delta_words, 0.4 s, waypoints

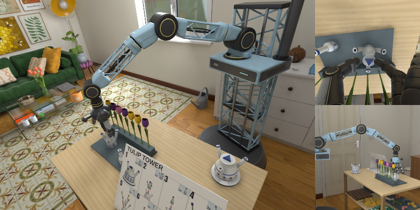R -368 640 762, 0 100 0, -64 0 77, 39, tips 0 -33 176, 30 124 158, 0 29 178, -30 124 158. Base. Camera 776, -6 54 84, 99 11 0

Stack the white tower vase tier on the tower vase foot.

R down 18 tipaway 0 close 24t500514496i500494505m500481495r500494505 B500500500
